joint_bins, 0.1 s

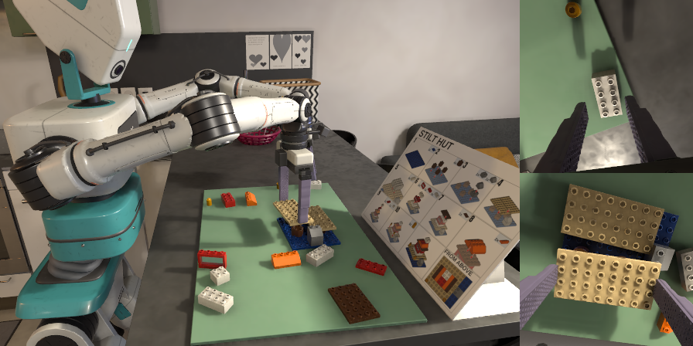R joints 109 9 -111 67 -65 83 43, 538 -45 986, 0 0 -100, 18 -98 0, 121. L joints 107 22 -123 51 -62 69 6, 667 235 960, 19 -6 -98, 28 96 0, 48. Torso joints 355. Base. Camera 353 -867 1415, 11 92 -37, 99 -13 -2

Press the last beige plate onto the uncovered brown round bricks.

125 127 127 128 126 125 131 231 128 129 128 128 128 128 129 95 128 128 128 128
